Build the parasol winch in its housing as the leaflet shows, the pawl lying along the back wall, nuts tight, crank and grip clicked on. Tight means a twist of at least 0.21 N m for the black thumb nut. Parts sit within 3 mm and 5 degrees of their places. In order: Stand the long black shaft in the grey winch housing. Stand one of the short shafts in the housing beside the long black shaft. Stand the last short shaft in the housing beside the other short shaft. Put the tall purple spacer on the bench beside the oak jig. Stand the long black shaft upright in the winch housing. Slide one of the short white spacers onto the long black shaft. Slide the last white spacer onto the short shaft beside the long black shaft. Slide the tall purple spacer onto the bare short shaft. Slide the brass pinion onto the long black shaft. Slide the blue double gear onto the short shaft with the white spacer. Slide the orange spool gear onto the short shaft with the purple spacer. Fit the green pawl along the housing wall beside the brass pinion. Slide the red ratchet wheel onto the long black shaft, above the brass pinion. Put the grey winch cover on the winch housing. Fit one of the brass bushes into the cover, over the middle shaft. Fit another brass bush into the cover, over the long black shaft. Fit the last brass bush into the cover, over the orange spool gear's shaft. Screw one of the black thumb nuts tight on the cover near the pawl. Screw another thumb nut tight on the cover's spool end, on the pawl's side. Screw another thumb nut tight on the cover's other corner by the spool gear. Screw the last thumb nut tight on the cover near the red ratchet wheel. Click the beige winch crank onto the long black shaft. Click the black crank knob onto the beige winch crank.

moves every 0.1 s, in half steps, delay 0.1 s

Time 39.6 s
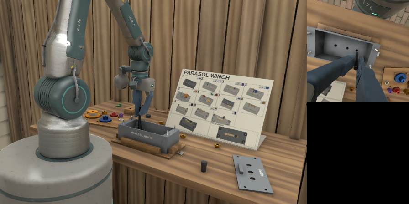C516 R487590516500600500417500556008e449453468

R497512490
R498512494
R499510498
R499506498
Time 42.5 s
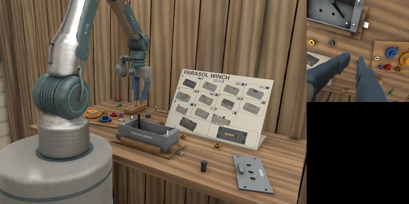C516 R484584556500600499416501555022e451459486

R491510610
R492510609
R492512609
R491512607503498500500
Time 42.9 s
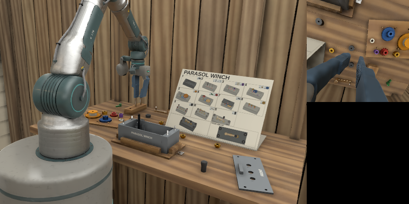C516 R482586580500600499416501555022e454468503

R491510607
R492510609
R493510606
R492510596
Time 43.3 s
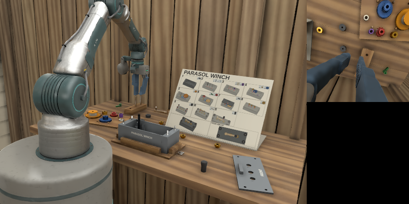C516 R480589604500600499416501554022e455481519

R494508582
R497504557
R498502532
R498498514
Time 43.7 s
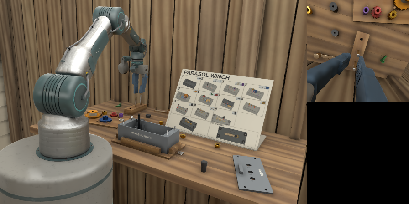C516 R479591620500600499416501554022e455496531

R500498503
hold
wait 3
R502496496
R502496496500498500500
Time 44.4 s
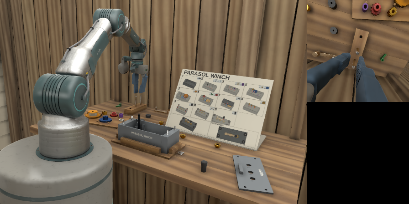C516 R479592621500600500416500554022e456498533

hold
R500496497
hold
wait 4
R493504488
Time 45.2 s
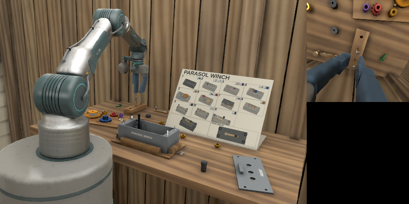C516 R479591621500600500415500553022e456498533

R488512482
R488524482
R492538486
R495544491
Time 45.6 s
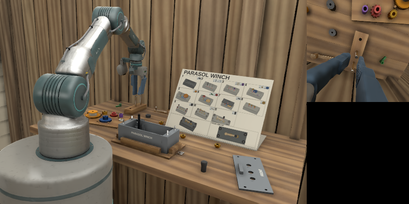C516 R477594619500600500415500553022e455496532

R498540494
R500528497
R499520496
hold
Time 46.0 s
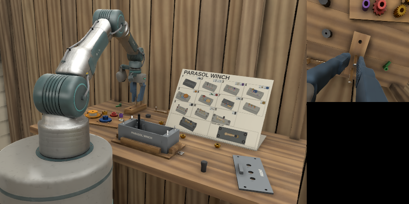C516 R476603618500600500415500553022e455499533

R500500497
R500496497
R500498497500500500478
hold
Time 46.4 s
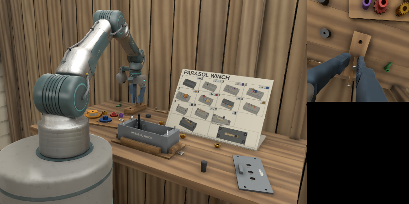C516 R476605618500600500415500553022e455499534

hold
hold
hold
hold
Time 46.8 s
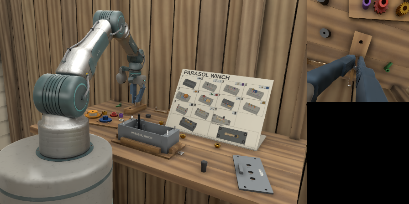C516 R476605618500600500415500553008e455500534

hold
hold
R500482497
R500466497
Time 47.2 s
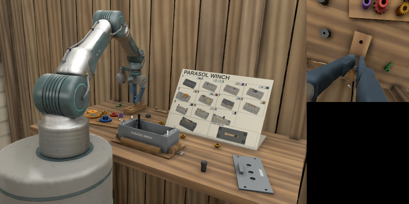C516 R476605618500600500415500553008e455500534

R499452496
R501448492
R510452474
R520462451
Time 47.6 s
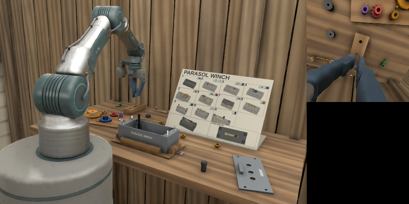C516 R477595617500600500415500553008e455496531

R528462426
R533458410
R536456402
R537456399
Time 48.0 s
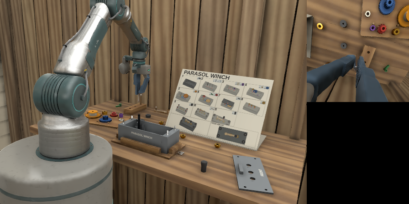C516 R483588601500600501415500553008e456483520

R537456399
R538458400
R534460398
R531464395
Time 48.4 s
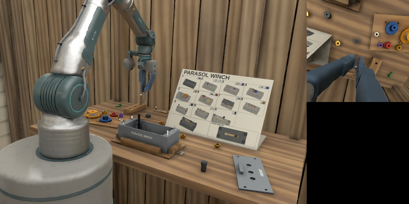C516 R491579579500600501415500553008e457470504

R527470393497498500500
R523478392
R518486388
R511494386
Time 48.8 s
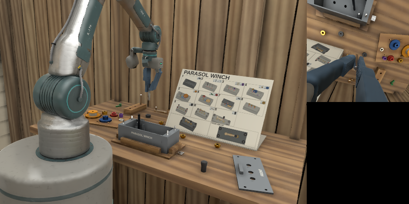C516 R496574557500600501415500552008e456460488

R504502387
R499508388
R497514387497498500500
R495520389
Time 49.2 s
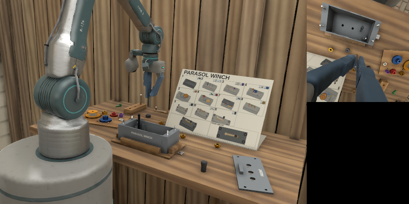C516 R497575533500600501415499552008e451454473

R494536397
R494552410
R497566436499498498500
R498570463
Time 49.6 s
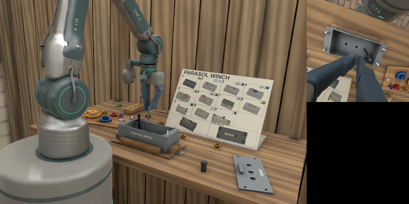C516 R496584512499600500414499552008e448452464

R497556484
R498534494
R497514497
hold
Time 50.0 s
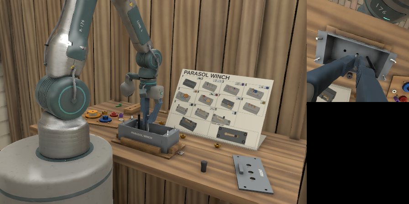C516 R496595509500600500414500551008e454454469

hold
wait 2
R497498500
hold
R498498501
